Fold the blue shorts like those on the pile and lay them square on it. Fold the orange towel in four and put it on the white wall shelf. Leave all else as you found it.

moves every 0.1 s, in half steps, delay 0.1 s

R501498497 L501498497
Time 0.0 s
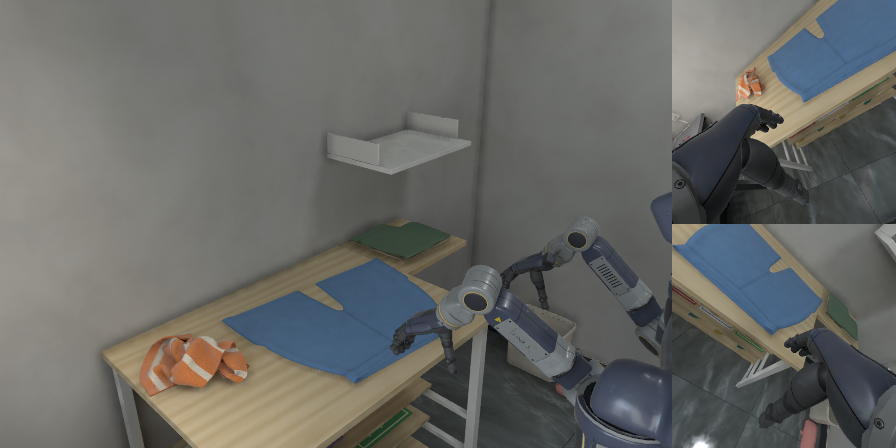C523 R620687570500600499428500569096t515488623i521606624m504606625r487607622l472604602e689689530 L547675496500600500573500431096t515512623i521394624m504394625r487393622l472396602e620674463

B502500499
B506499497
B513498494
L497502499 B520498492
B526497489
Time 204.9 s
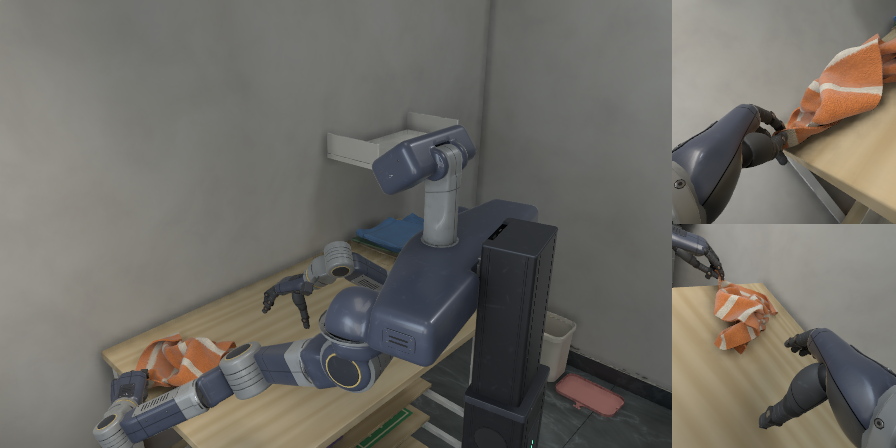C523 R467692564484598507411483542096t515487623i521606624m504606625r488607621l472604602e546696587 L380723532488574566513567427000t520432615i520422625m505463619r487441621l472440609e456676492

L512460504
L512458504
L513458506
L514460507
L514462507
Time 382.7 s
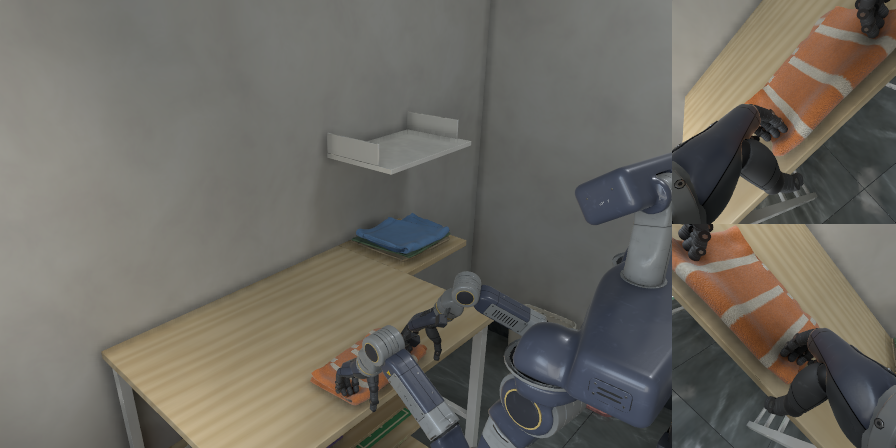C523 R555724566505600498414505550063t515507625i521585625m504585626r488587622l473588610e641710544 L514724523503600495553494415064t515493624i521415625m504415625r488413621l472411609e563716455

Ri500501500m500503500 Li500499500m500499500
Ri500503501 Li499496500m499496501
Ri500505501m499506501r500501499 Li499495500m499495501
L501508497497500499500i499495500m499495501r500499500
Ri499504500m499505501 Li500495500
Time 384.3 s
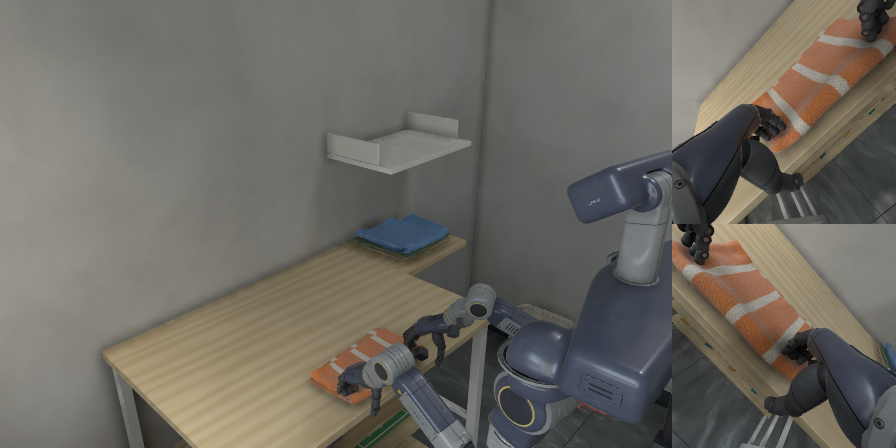C523 R557726564488599507414486550069t515507625i521590625m504591625r488588622l473588610e651718530 L515725522493599512552514416069t515493624i521409625m504409625r487412621l472411609e572721443

R515510483513500520500i500496501m500496500 L513510484520500513500i500504500m500504500
R516510485514498522500i500496501m500496500 L513512484522500512500i500504500m500504500
R516512485513498523500i500496500m500496500 L513512484523500513500i500504500m500505500
R515512486514500525500i500496500m500496500 L516512485523500513500i500504500
R515510486514500525500 L516512485523500513500
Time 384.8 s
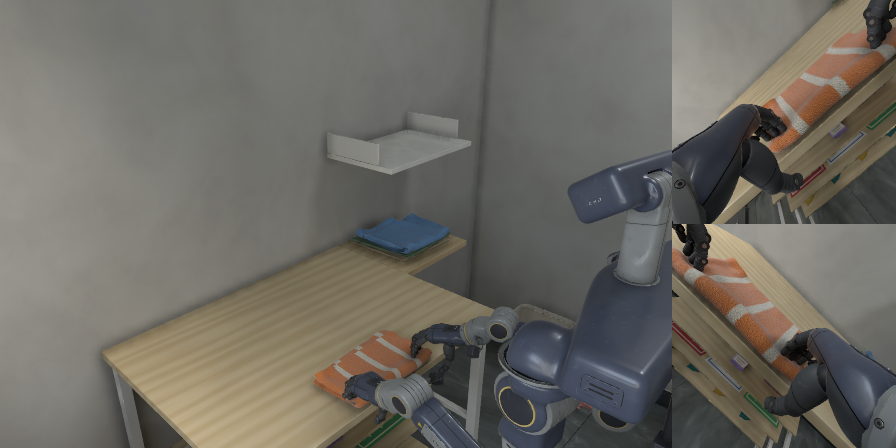C523 R560728560467593519420462546066t515507625i521587625m504588625r488588622l473588610e659722503 L518728519481593532549537421066t515493624i521412625m504412625r487413621l472411609e584721427

R513512487514500525500 L515512486524502515500m501504500
R514512488514500525500m500497500 L513512487523500513500i501503500
R512512490514500522500 L511512488520500513500i501503501
R512510490513502520500 L511512488520500513500
R511510491510502519500 L511512491519500511500
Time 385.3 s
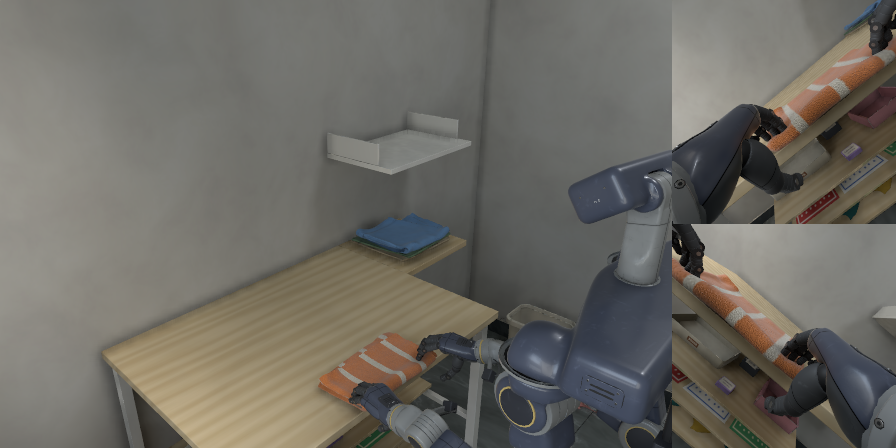C523 R562730558448580530430440539065t515507625i521587625m504586625r488588622l473588610e663717482 L520730517469581550542559431065t515493624i522413626m504413625r487413621l472411609e594718413

R510510489509500518500 L512510492518500512500
R509508492511500517500i499498500 L512510492517500511500
R510510493509500513500 L508510490514500507500
R510510493504500509500m500499500 L504508492509500506500i499502500m499502500
R508508495503500508500i500498500 L504506495506500506500
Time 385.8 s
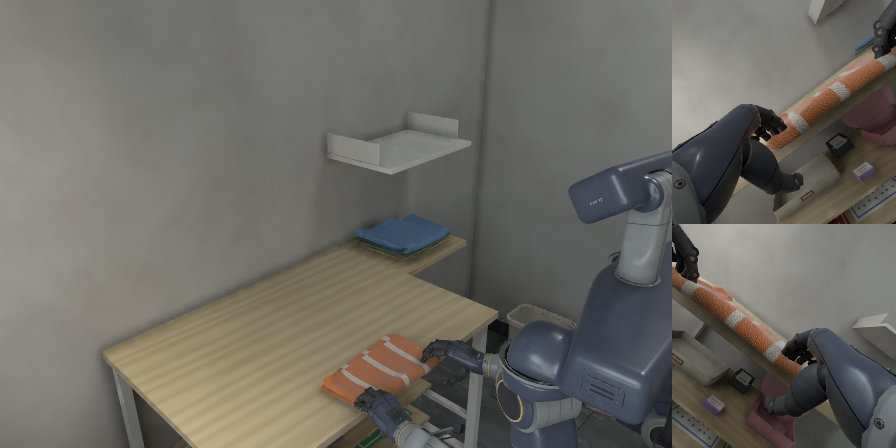C523 R563732556438570536440428534065t515507625i520586625m504587625r488588622l473588610e675716487 L522732515463570561536571440065t515493624i521414626m504413625r487413621l472411609e590715402

R504504499503502505500 L502504496505500504500
R502502503504502502500 L501502497504500502500
Li500502499
R501502502
Ri500499500
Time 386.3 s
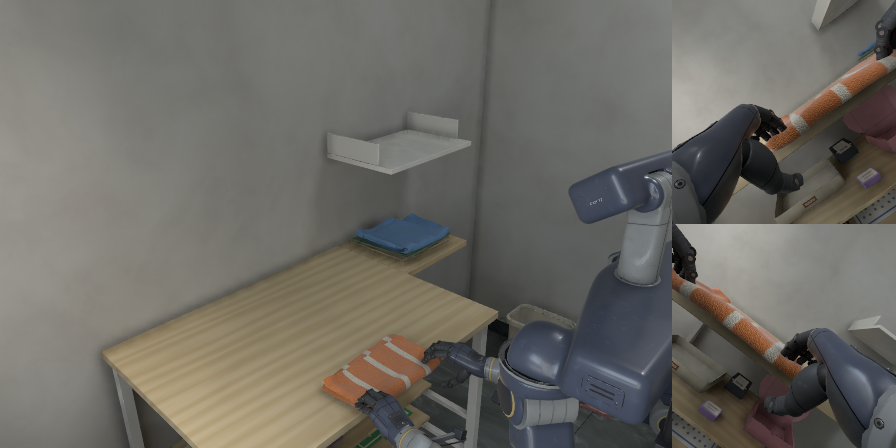C523 R563732556436567537442426533064t515507625i521586625m504587625r488588622l473588610e681716495 L522732515462567563535574443065t515493624i521413625m504413625r487413621l472411609e585714399

R501500502500500500500
R503502501501500502500t500504500i500495500m500494500r500496500l500498500 L499500498501500502500t500494500i500507500m500506499r500505500l500503500
R501502504503500505500m500495500e525496553 L497498502505500504500m500505500
R496496505505500508500m500495500r500496500l499499499e524496566 L496494505508500504500t500494500m500505500r500505500l500503500
R494492506505500511500t500504500i500495500m500495500r500495500l499502499e515496555 L496492505511500505500t500495500i500506500m500505500r500505500l500504500e465494490
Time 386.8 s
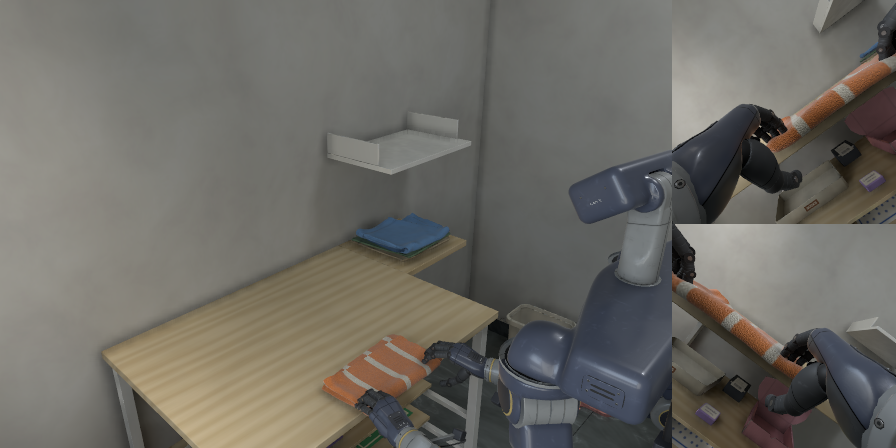C523 R563732556433564539444423531057t516510625i521583625m504583625r488584622l474583611e685715504 L522731516460564565533577445055t515488624i521418625m504417625r487417621l472414609e582713397

R496490505505502511500i500495500m500495500r500495500l499503498e508496538 L496492505511500505500t500496500m500505500r500505500l500504500e462494489
R495492503507502510500t499504500i500495500m500495500r500495500l499504498 L498496504511500505500t500496500i500505500m500505500r500505500l500504500e467494493
R497496502507500510500t499504500i500495500m500495500r500495500l499508498 L498496504510498508500t500496500i500504500m500505500r500505500l500503500
R497496502507500510500t500504500i500495500m500495500r500495500 L498496504510498508500i500504500m500505500r500505500l500504500
R497498502507500510500t500504500i500495500m500495500r500494500 L498496504512500507500t500496500i500504500m500505500r500505500l500504500
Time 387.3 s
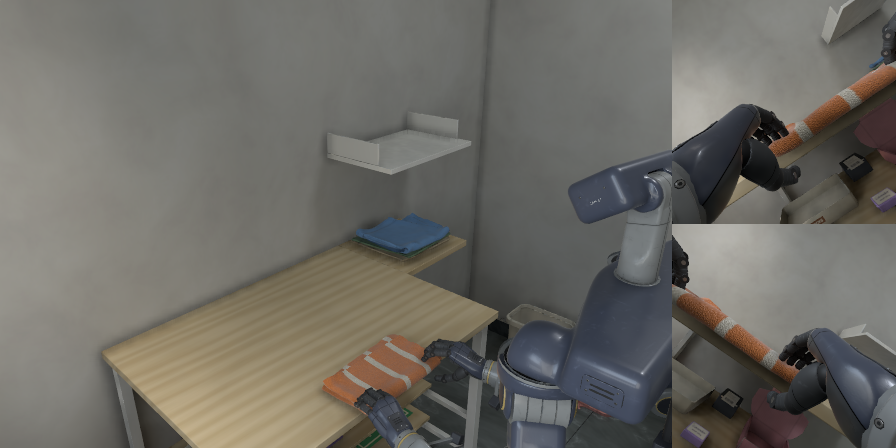C523 R561730558428555542452416527045t515516625i521575625m504576625r488577622l473588610e686715513 L520730517456555571529583453043t515482624i521425625m504425625r487425621l472420610e574712396

R497496502506500513500t500504500i500495500m500495500r500494500 L499498503512500507500i500504500m500505500r500505500l500504500
R498496501506500513500t500504500i500495500m500495500r500494499 L499496503512500507500t500496500i500504500m500505500r500505500l500504500e475498502
R497498499507500510500t500505500i500495500m500495500r500494499 L499496503509500506500t500497500i500503500m500505500r500505500l500504500
R497496499505500508500t500505500i500495500m500495500r500494500 L499496503509500506500t500496500i500504500m500505500r500505500l500504500
R497494499t500505500i500495500m500495500 L499494503t500496500m500505500r500505500l500504500
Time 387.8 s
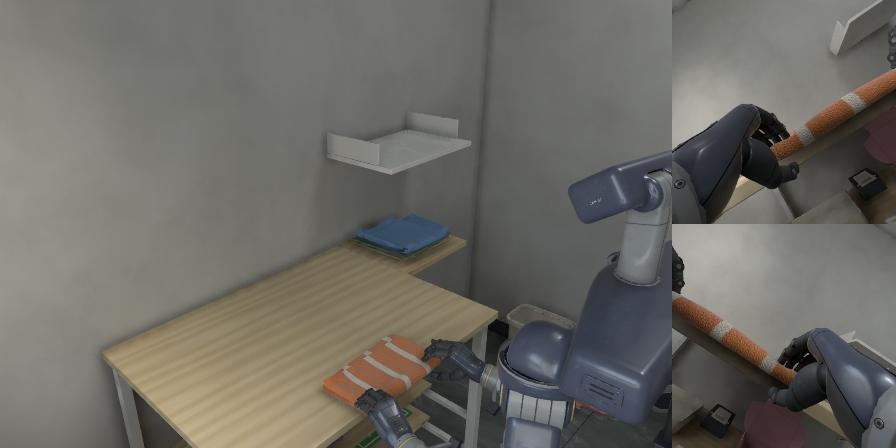C523 R560729558423545545461411522031t515522625i521568625m504568625r488568621l472591609e684715517 L520728518453545576524589461032t515478624i521430625m504432625r487432621l472427610e569712396

R498494501501500502500t500505500i500495500m500495500r500496500 L499494503t500496500i500503500m500505500r500505500l500505500
R500492500t500505500i500495500m500495500r500495500 L501492502t500496500i500503500m500505500r500505500l500505500
R500490500t500505500i500495500m500495500r500495500 L501490502t500496500i500503500m500505500r500505500l500506500
R500488500t500505500i500495500m500495500r500495500 L501490502t500496500i500503500m500505500r500505500l500506500
R500490500t500505500i500494500m500495500r500495500 L500488500t500496500i500503500m500505500r500505500l501506500
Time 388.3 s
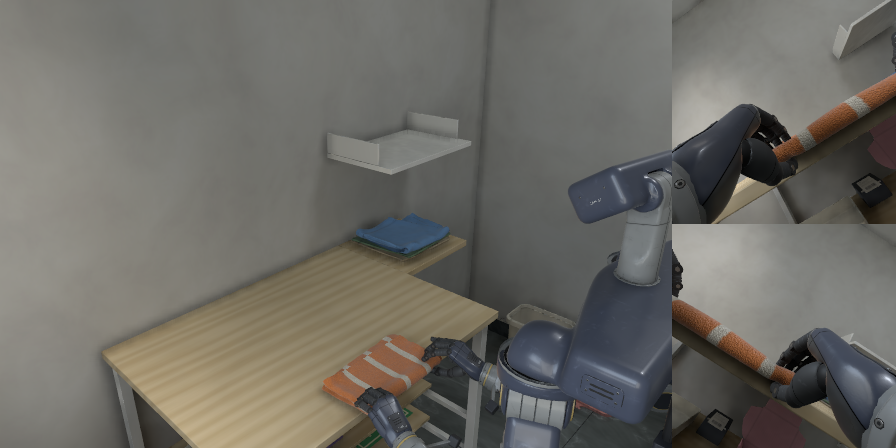C523 R559727559423544545462410522018t515529625i521561626m504561626r488561622l472591609e684715516 L519727519453545576523589462020t516472624i521435625m504439625r487440622l472435610e569712397

R499492498t500505500i500494500m500494500r500495500 L500490500t499496500i500503500m500505500r500505500l501506500
R499492498t500506500i500493500m500494500r500495500 L502492499t499496500i500503500m500505500r500505500l500506500
R502492499t500507499i500492499m500494499r500494500 L502494499t500496500i500504500m500506499r500505500l500506500
Rt500508499i500491499m500493499r500494500 L502496499t500495500m500506499r500505500l500506500
Rt500503499i500490498m500492499r500494500 Lt500495500i500504500m500507499r500505500l500506500
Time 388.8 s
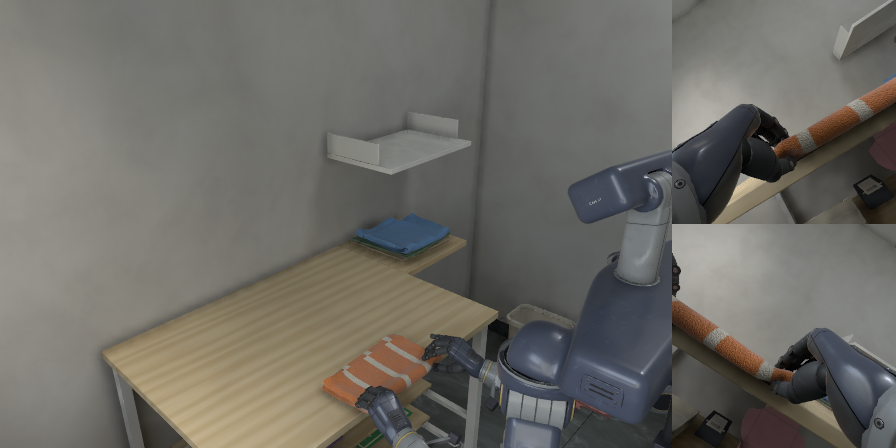C523 R559725559423544545462410522010t515531626i521556627m504556627r488553622l472591609e684715516 L519725519453545576523589462011t515468625i521440625m503445626r487447622l472444610e570712397

Ri500495499r500494499 Lt500494499i500504500r500505500l500506500
Rm500491498 L502498499t500492499i500505500m501507499r500504500l500506499
Rt501520495i499490497m500495497 Lt500497499i500506500m501503499
Rt503535487i498482492m501491494r500498500l500499500 Li500506499
Rt505547476i497474487m502488491l500498501 Li500507499
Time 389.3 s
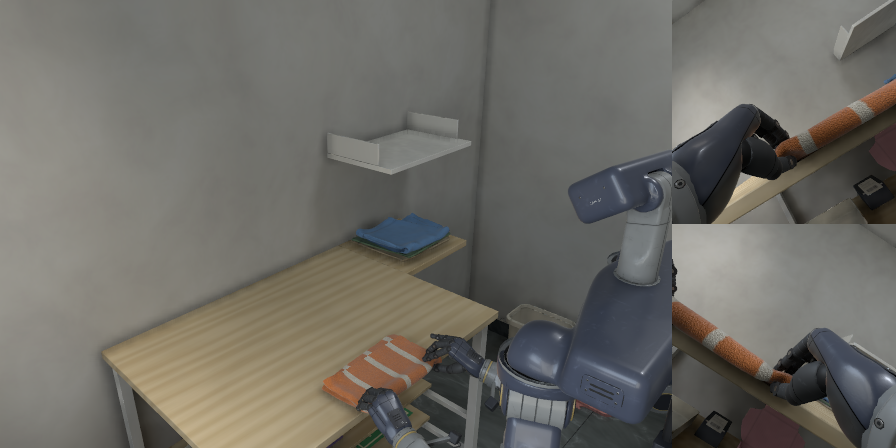C523 R559725559423544545462410522007t515531626i521553626m503553627r488548622l472590609e684715516 L519725519453545576523590462009t515470625i521444626m504447627r487452622l472451609e570712397

Rt506546476m502486492l500498501 Li500507499m500503498
Rl500497501
Rl501499500 Li500507499
Lt501490498i500504498m500503498
Lt502479494i499509496m501506497
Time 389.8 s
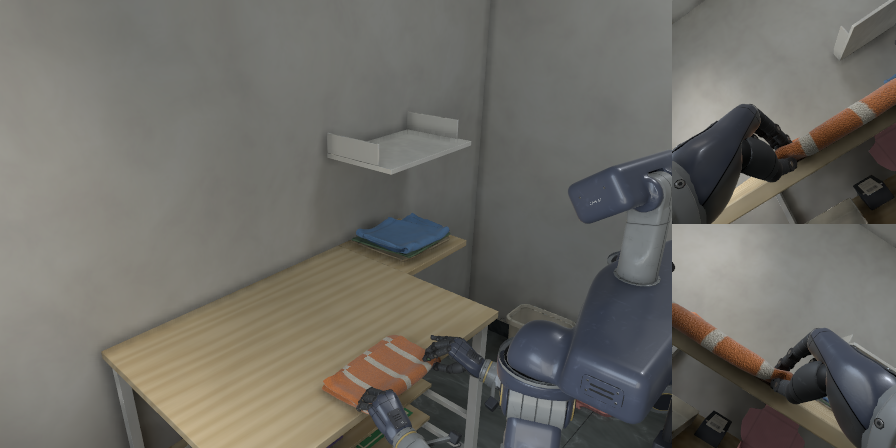C523 R559725559423544545462410522005t517533625i521553626m509554627r488547622l473586610e684715516 L519725519453545576523590462008t514472626i521449626m504448626r487452622l472451609e570712397

R501498497l500503499e498504487 Lt504463485i498516492m501511495
Re493506471 Lt507452476i497522488m501514493
Re491506465
Re491506468 Lt506453476i497522488m500514493
Re490506471
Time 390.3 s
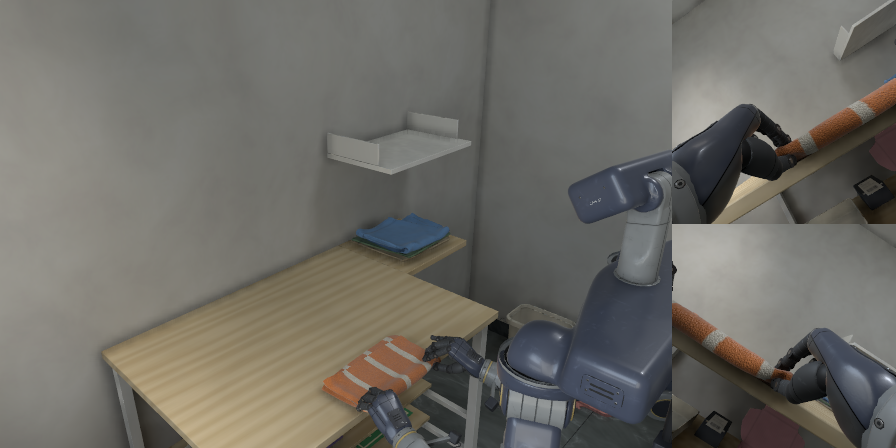C523 R559725559423544546462410522005t517533625i521553626m509554627r488547622l472586610e683716509 L519725519453545576523590462004t516467625i522448626m509448626r487453622l472451609e570712397

Re490504471
Re489502472 Li497525487
Re490502473 Lt506456476i497526487
R500496500 L502496499
R500488500499498498500e497502488 L502488499499502498500
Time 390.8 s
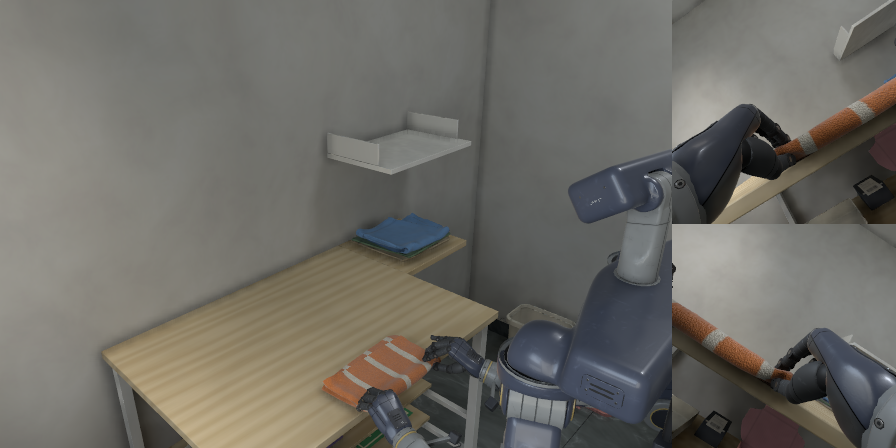C523 R559725559423544546462410522005t517533625i521553626m509554627r488547622l472586610e680717502 L519724519453545576523590462004t515466625i521447626m506448627r487453622l472451609e570712397

R500480500498498497500e498500489 L500480500496500498500
R500474500497500495500e497500492 L498476501493500497500
R498470501497500495500 L499470503493500497500
R498466504496500493500 L498466504492500496500
R496462505496500491500 L496464505491500494500
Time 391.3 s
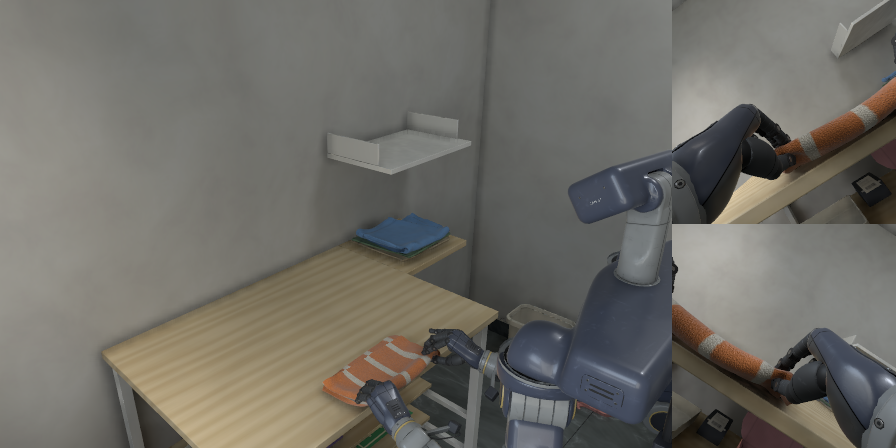C523 R558718559425549543457413525005t517533625i521553626m509554627r488547622l472586610e679717500 L519718520455550574526586457004t515466625i521447626m506448627r487453622l472451609e575713398

R493462507496500491500 L494464506491500494500
R491462508495500492500 L494462509491500494500
R491462508495500492500 L493460512492500496500
R491460508495500492500 L490458511492500496500
R491458508495500489500 L488458508491500494500
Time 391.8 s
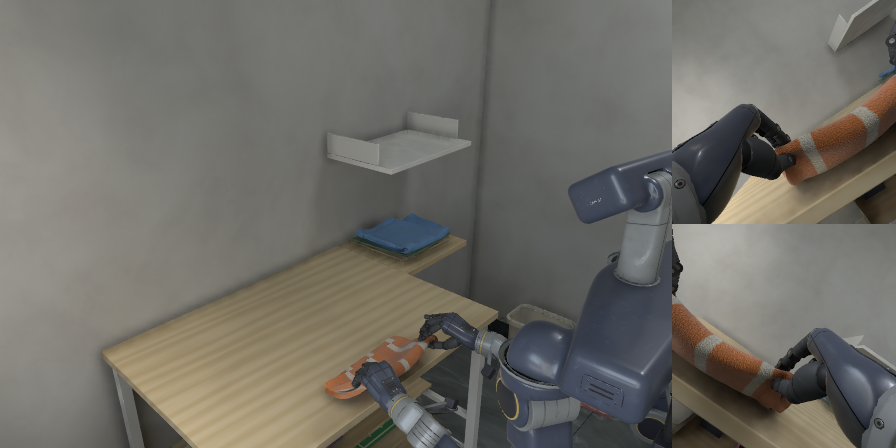C523 R556708562429558541450418529005t517533625i521553626m509554627r488547622l472586610e670719496 L517708523458558569530581450004t515466625i521447626m506448627r487453622l472451609e589719413

R491452508495500489500 L487454506488500493500
R491446508493500490500 L488448508488500493500
R494442509492500488500 L490442507488500493500
R496442508492500488500 L492442505488500493500
R494442506493500490500 L494442506490500492500
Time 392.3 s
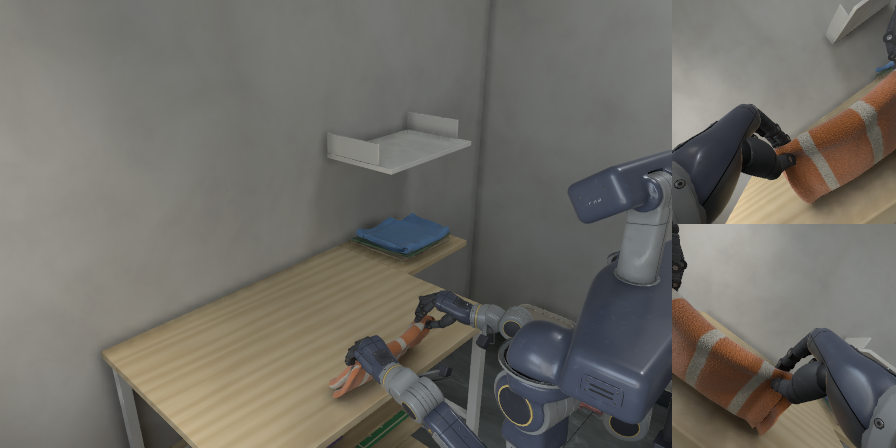C523 R553694564436568537441426534005t517533625i521552626m509554627r488547622l472587610e658722504 L514694525462568563535574442004t515466625i521448626m506448627r487453622l472451609e583722428

R493442504496500491500 L494442506491500494500
R495444503496500491500 L496444505489500495500
R497448502493500490500 L497448502489500495500
R498450501495500492500 L498450501492500496500
R498454501497500492500 L498454501492500496500
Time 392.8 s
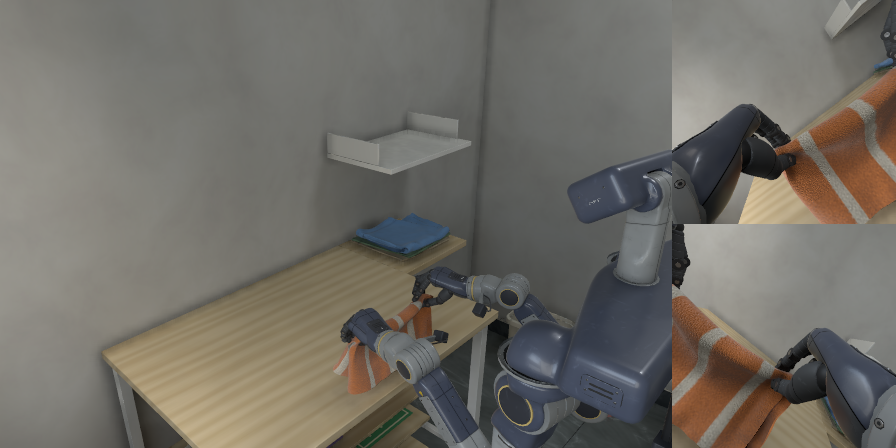C523 R552680565442574534435433537005t517533625i521552626m509554627r488547622l472587610e643720518 L512680526465575557539566436003t515466625i521448626m506448627r487453622l472451609e571720445

R500458500497500492500 L501458502492500496500
R500464500496500493500 L501464502495500496500
R502476499 L500478500496500498500
hold
hold
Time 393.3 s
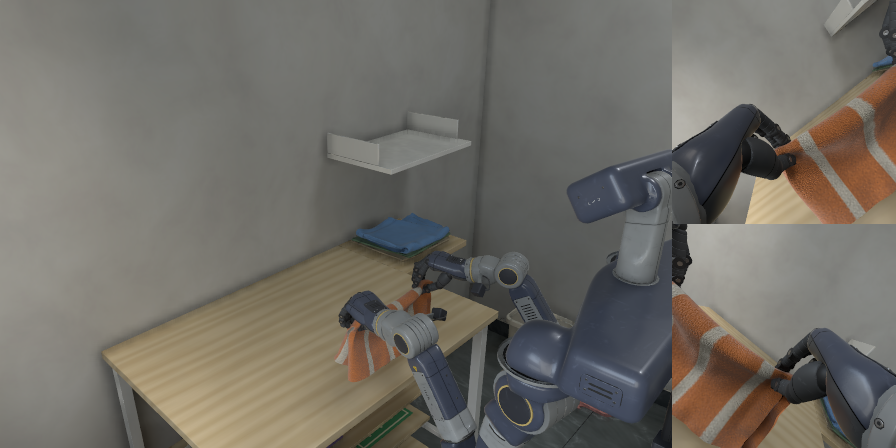C523 R552673566446578532433437539005t517533625i521552626m509554627r488547622l472587610e634716526 L512673527467578553541562433003t515466625i521448626m506448627r487453622l472451609e564717455

L503498498
L502498499
hold
hold
hold
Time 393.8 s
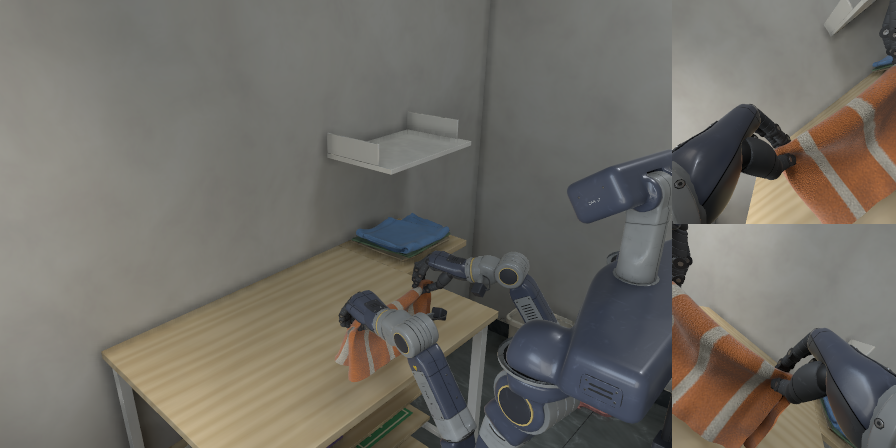C523 R552673566446578532433437539005t517533625i521552626m509554627r488547622l472587610e634716525 L512673527467578553541562433003t515466625i521448626m506448627r487453622l472451609e564717455

hold
hold
hold
hold
R502496499 L502496499
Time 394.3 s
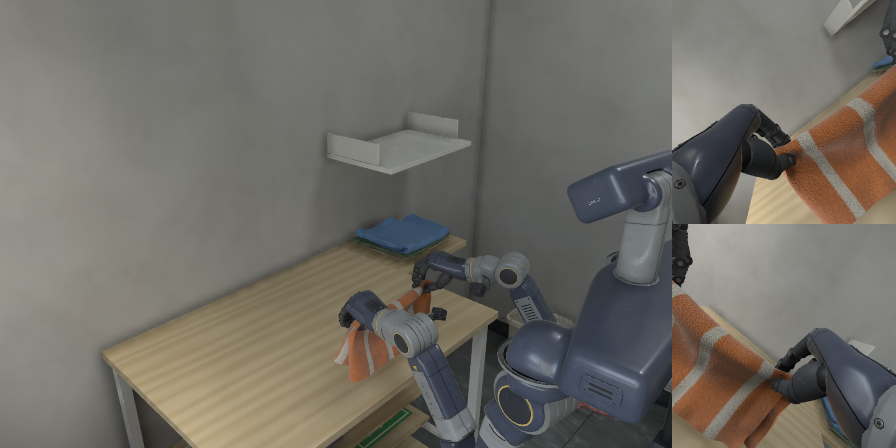C523 R552673566446578532433437539005t517533625i521552626m509554627r488547622l472587610e634716525 L512673527467578553541562433003t515466625i521448626m506448627r487453622l472451609e564717455

R502492499e501492509 L502492499e502492503
R502484499e503482508 L502484499e504484502
R502476499e501474502 L503476498e503476501
R501468497e500468500 L503468498e502470499
R501462497e500462500 L501462497e500462500
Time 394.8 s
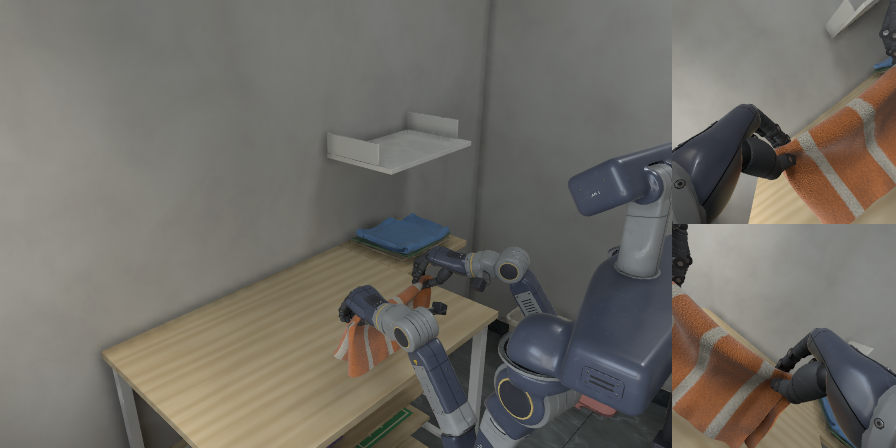C523 R552668566446578532433437539005t517533625i521552626m509554627r488547622l472587610e634711526 L512668527467578553541562433003t515466625i521448626m506448627r487453622l472451609e565712456

R502454499e497456502 L501456497e497458502
R502448499e492454505 L502450499e493454507
R502448499e493454507 L502448499e494454509
R503452498e496456505 L502452499e497456507
R503458498e498458501 L502456499e499458503
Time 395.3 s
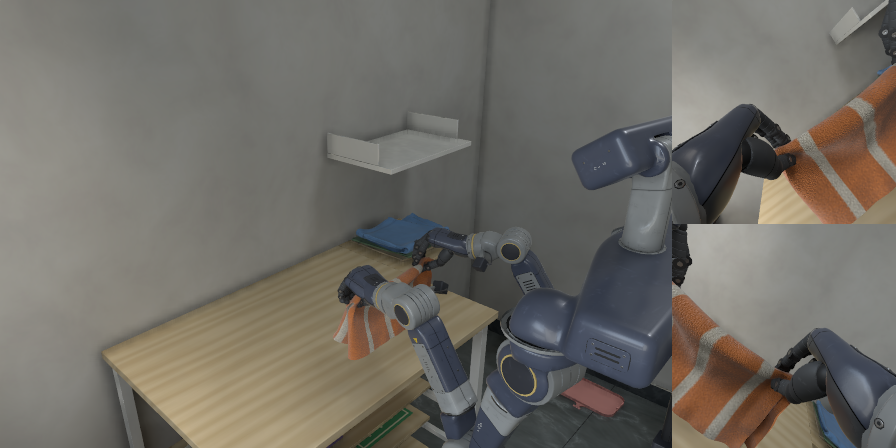C523 R552655566446578532433437539005t517533625i521552626m509554627r488547622l472587610e633699528 L512655527467578553541562433003t515466625i521448626m506448627r487453622l472451609e564700457

R502460499e500460500 L503458498e500460500
R502458499e498458501 L503458498e500460500
R502456499e497458502 L502456499e498458501
R502458499e500458500 L502458499e500458500
R502458499e500458500 L501458497e500458500
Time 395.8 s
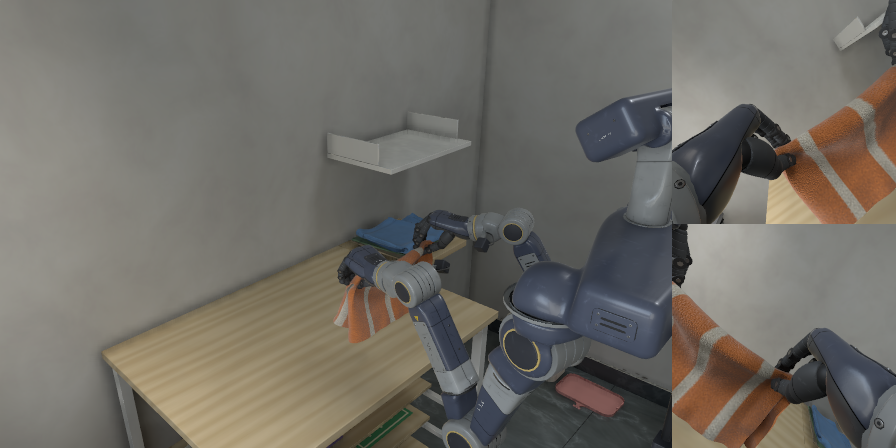C523 R552644566446578532433437539005t517533625i521552626m509554627r488547622l472587610e633688527 L512644527467578553541562433003t515466625i521448626m506448627r487453622l472451609e564688457

R503456498e498458504 L501456497e498458501
R502458496e498458504 L502456499e498458501
R501460497e500460500 L502460499e500460500
R502460499e500460500 L502462499e502460499
R502460499e500460500 L503462498e502460499
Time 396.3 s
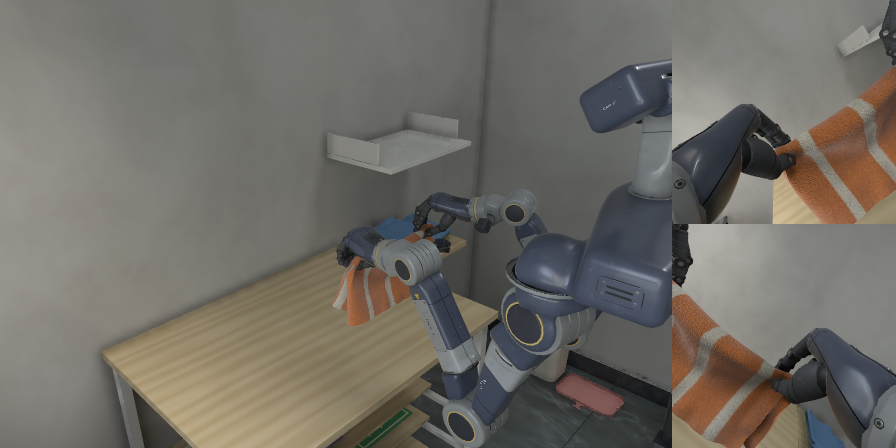C523 R552633566446578532433437539005t517533625i521552626m509554627r488547622l472587610e633677528 L512633527467578553541562433003t515466625i521448626m506448627r487453622l472451609e564677457

R503458498e498458501 L503456498e498458501
R503458498e498458501 L501456497e498458501
R502456499e497458502 L501456497e498458501
R502458499e498458501 L502460499e500460500
R501458497e498458501 L502458499e500458500
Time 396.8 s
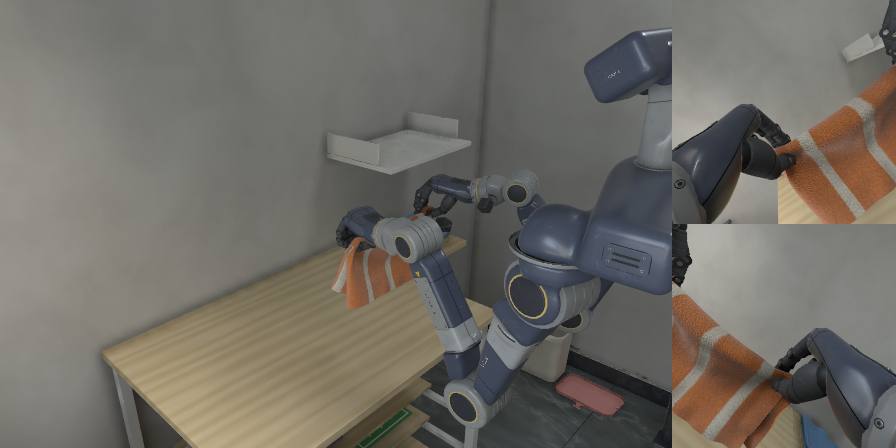C523 R552621566446578532433437539005t517533625i521552626m509554627r488547622l472587610e633666528 L512621527467578553541562433003t515466625i521448626m506448627r487453622l472451609e564666457

R503458498e498458501 L502458499e498458501
R503460498e500460500 L503458498e500460500
R502460499e500460500 L503460498e502460499
R502458499e499458503 L501458497e500458500
R502456499e498458504 L501456497e499458503
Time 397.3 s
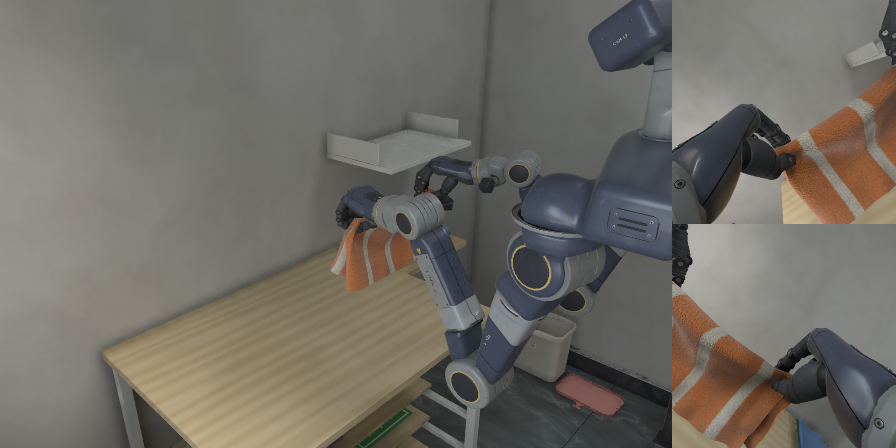C523 R552610566446578532433437539005t517533625i521552626m509554627r488547622l472587610e633654527 L512610527467578553541562433003t515466625i521448626m506448627r487453622l472451609e564655457

R502458496e497458502 L502456499e499458503
R502460496e500460500 L503460498e500460500
R502458499e498458501 L503460498e500460500
R502458499e498458501 L503458498e500460500
R503462498e502460499 L502460499e501460497
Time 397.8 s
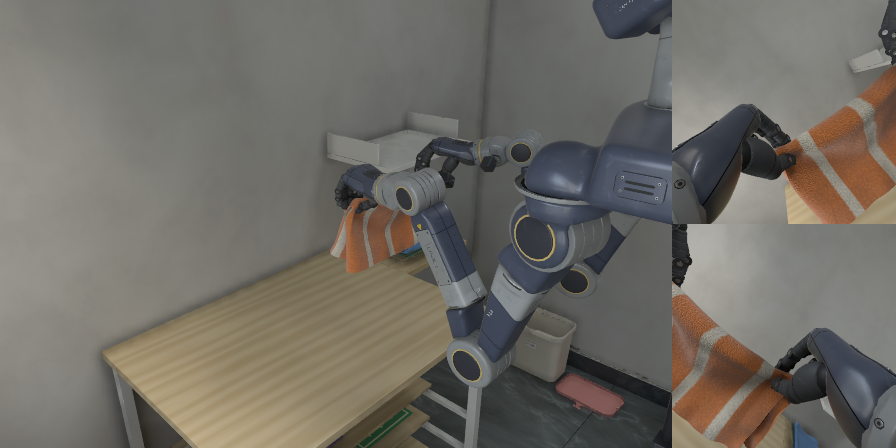C523 R552599566446578532433437539005t517533625i521552626m509554627r488547622l472587610e633643527 L512599527467578553541562433003t515466625i521448626m506448627r487453622l472451609e564643457

R503468498e506462494 L501466497e504462492
R502474499e507468493 L501474497e506468491
R501480497e503478498 L503482498e504480495
Re499490503 L503490498e500490500
hold
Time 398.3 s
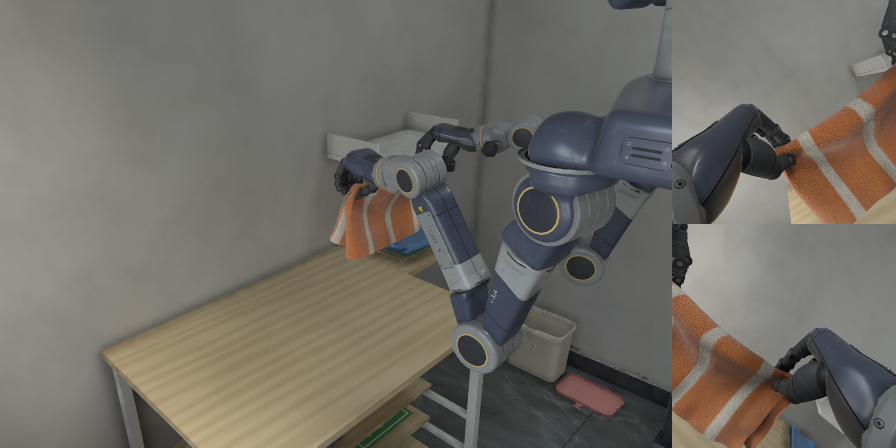C523 R552593565446578532433437539005t517533625i521552626m509554627r488547622l472587610e635636526 L512593527467578553541562433003t515466625i521448626m506448627r487453622l472451609e565637455

hold
hold
R503496498
hold
B500499500
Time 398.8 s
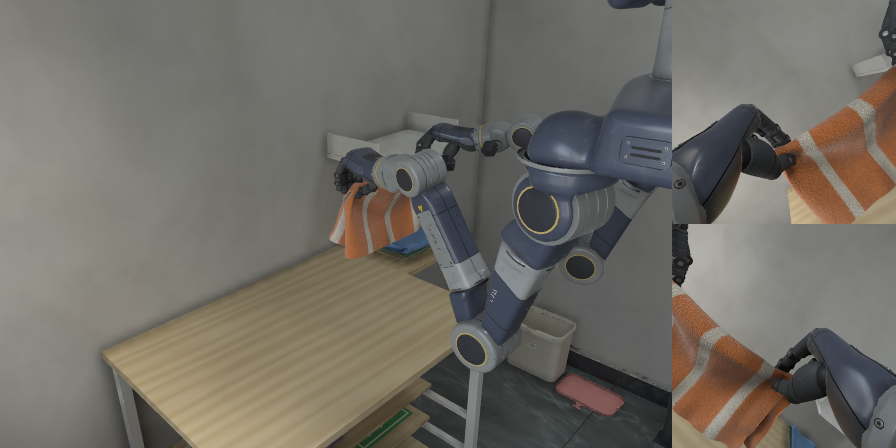C523 R552593566446578532433437539005t517533625i521552626m509554627r488547622l472587610e635636526 L512593527467578553541562433003t515466625i521448626m506448627r487453622l472451609e565637455

B502496500
B504490500
B506482500
B508475500
B510469500
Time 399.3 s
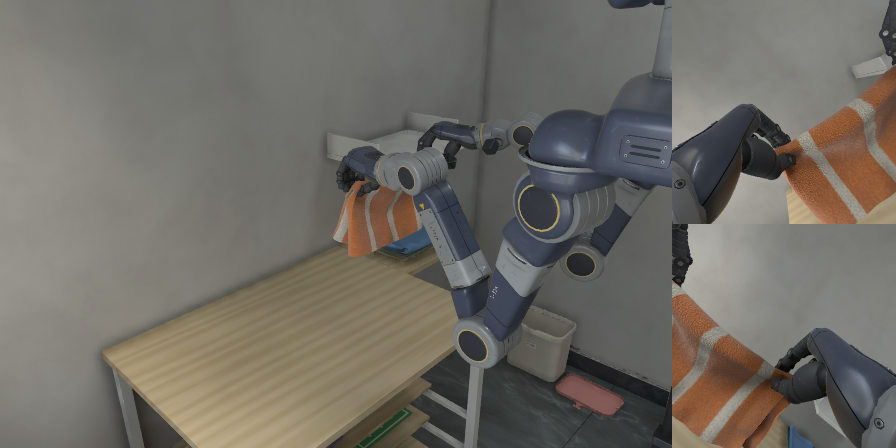C523 R554593571446578532432437538005t517533625i521552626m509554627r488547622l472587610e638636533 L515593532468578553541562433003t515466625i521448626m506448627r487453622l472451609e568637462

L509498506 B512464500
B513458500
B515453500
B517448501
B519445501
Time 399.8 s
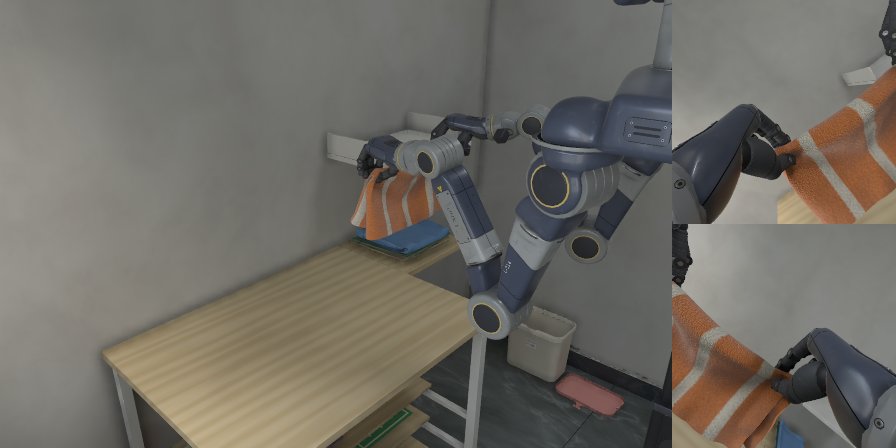C523 R566593594446578532433437538005t517533625i521552626m509554627r488547622l472587610e649636555 L527593555467578553541562433003t515466625i521448626m506448627r487453622l472451609e580637484

B519441500
B520438500
B521436500
B522434500
B522433500
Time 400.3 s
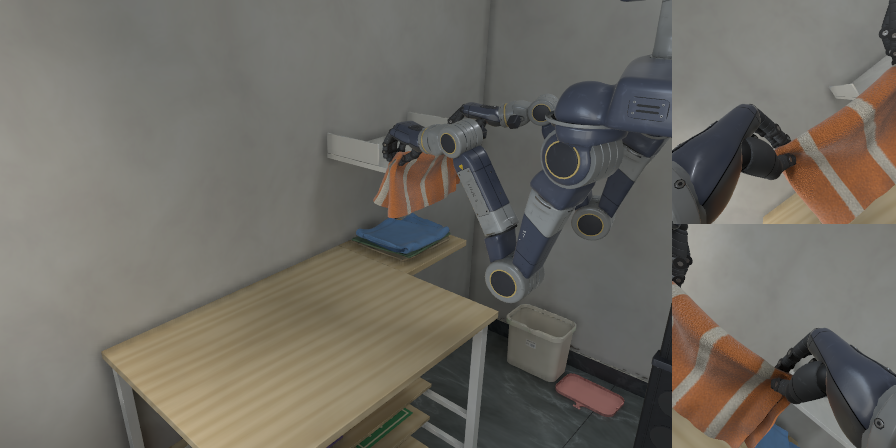C523 R583593626446578532433437538005t517533625i521552626m509554627r488547622l472587610e666636587 L543593588467578553541562433003t515466625i521448626m506448627r487453622l472451609e596637516

B522433500
B522434500
B521435500
B521437501
B520440501
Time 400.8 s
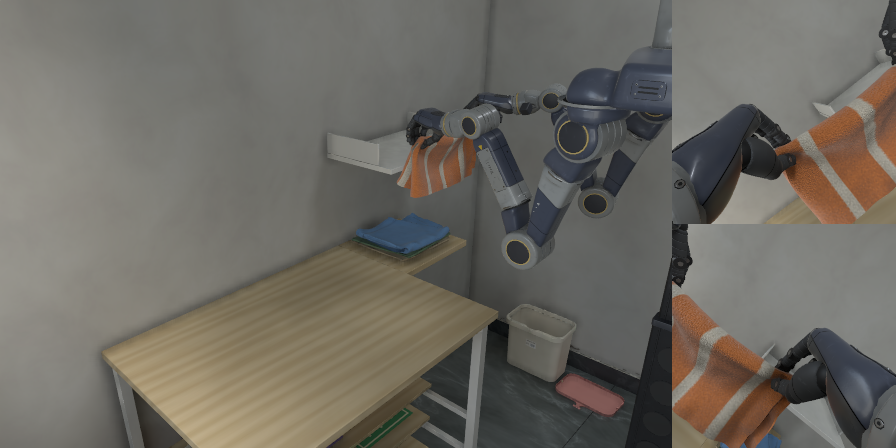C523 R600593661445578532433437538005t517533625i521552626m509554627r488547622l472587610e683636621 L561593622467578553541562433003t515466625i521448626m506448627r487453622l472451609e613637550

B519443500
B517446500
B516450500
B515455500
B513461500
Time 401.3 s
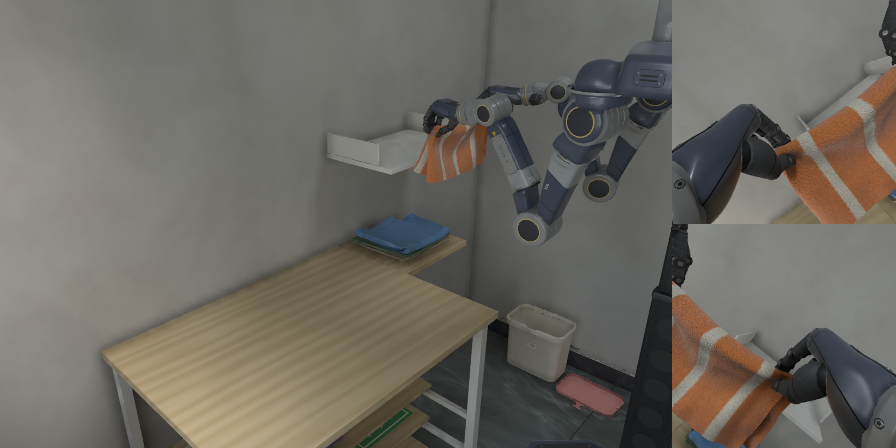C523 R614593688445578531433437538005t517533625i521552626m509554627r488547622l472587610e696636648 L574593649467578553541562433003t515466625i521448626m506448627r487453622l472451609e627637577

B511466500
B509472500
B507479500
B505486500
B503492500
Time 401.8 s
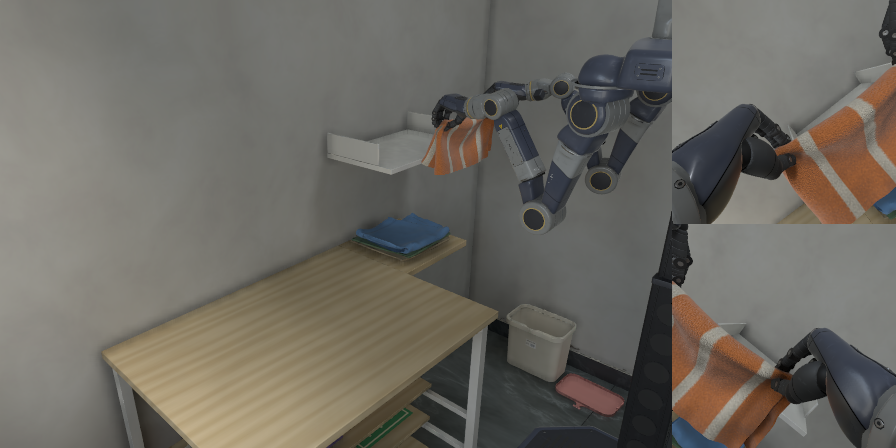C523 R620593701445578531433437539005t517533625i521552626m509554627r488547622l472587610e703636661 L581593662467578553541562433003t515466625i521448626m506448627r487453622l472451609e633637590

B503495500
B509491500
B519482500
B529473500
B537466500
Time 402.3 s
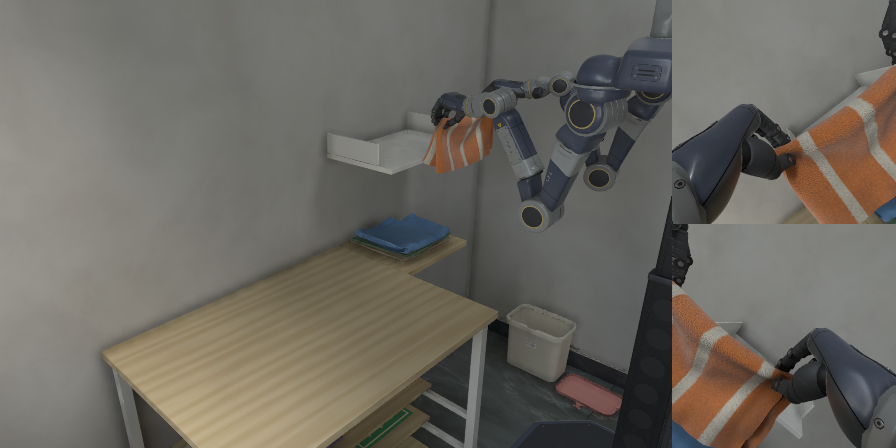C523 R620592708446577532432437538005t517533625i521552626m509554627r488547622l472587610e703636672 L580593669467578554541563434003t515466625i521448626m506448627r487453622l472451609e633637601

B542461500
B543459500
B541460500
B536465501
B529473501
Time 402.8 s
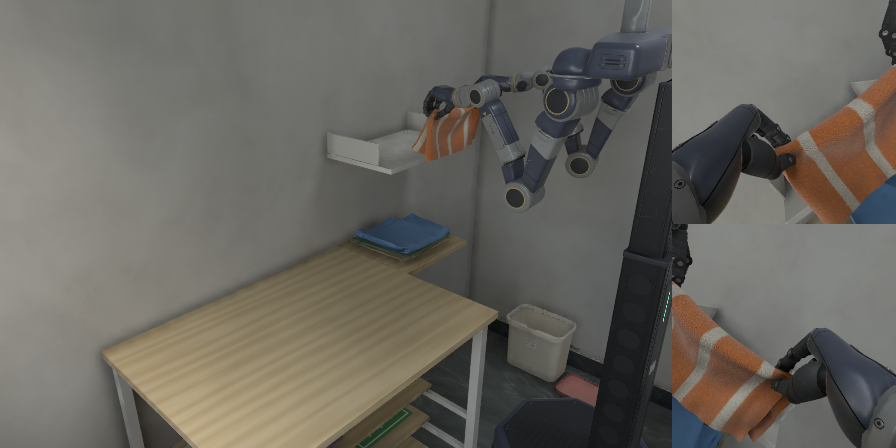C523 R619594743445578531432437539005t517533625i521552626m509554627r488547622l472587610e702636703 L580593704467578553541562433003t515466625i521448626m506448627r487453622l472451609e633637632

B520482500
B510491500
hold
hold
hold
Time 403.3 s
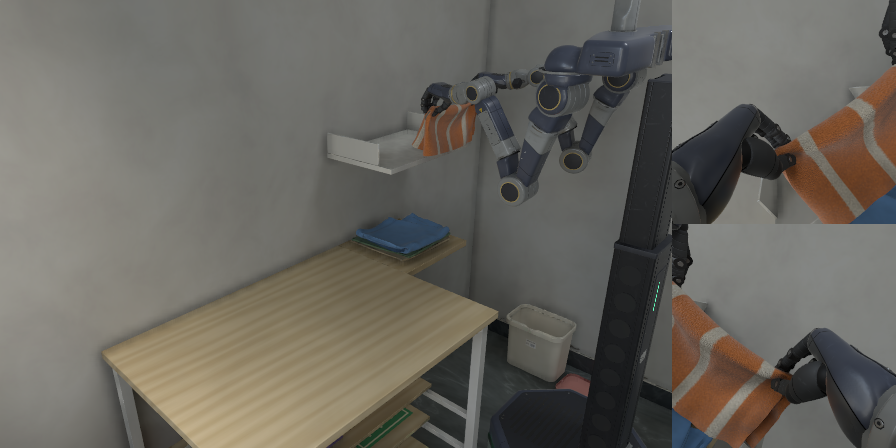C523 R619593749445578531432437538005t517533625i521552626m509554627r488547622l472587610e702636710 L579593710467578553541562434003t515466625i521448626m506448627r487453622l472451609e632637639

hold
hold
hold
hold
hold
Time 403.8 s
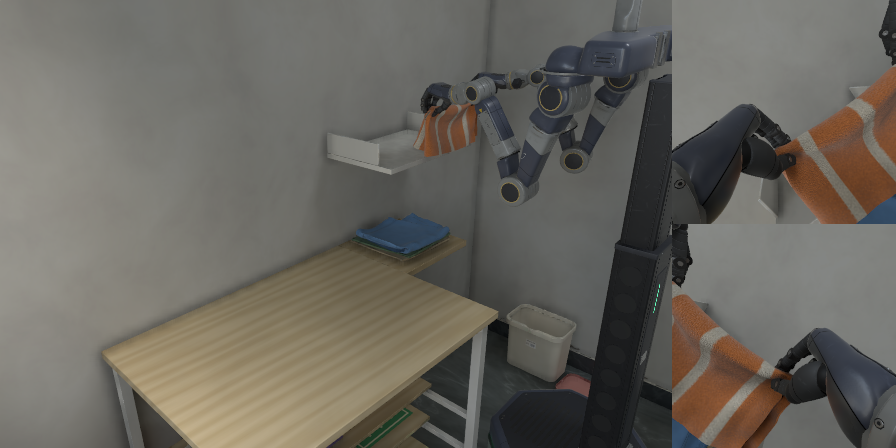C523 R618593750445578531432437538005t517533625i521552626m509554627r488547622l472587610e702636710 L579593711467578553541562433003t515466625i521448626m506448627r487453622l472451609e632637639

hold
hold
hold
R501500502
hold
